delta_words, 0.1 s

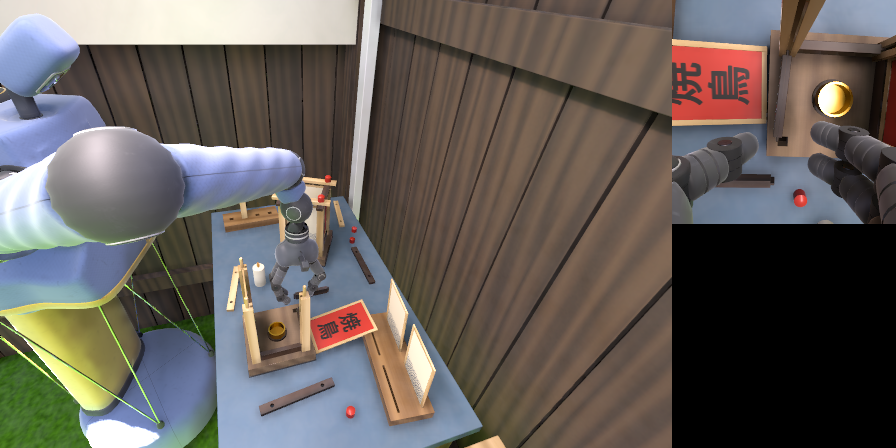R -73 707 629, 0 99 -12, -96 -4 -29, 44, tips 0 -34 177, 15 32 179, -15 33 178. Base. Camera 1626, 3 60 80, 100 -5 0

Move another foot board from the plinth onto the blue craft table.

R right 8 down 32 near 8 tipnear 1 cw 3 open 1t500500500i500501500m500501500 B500500500
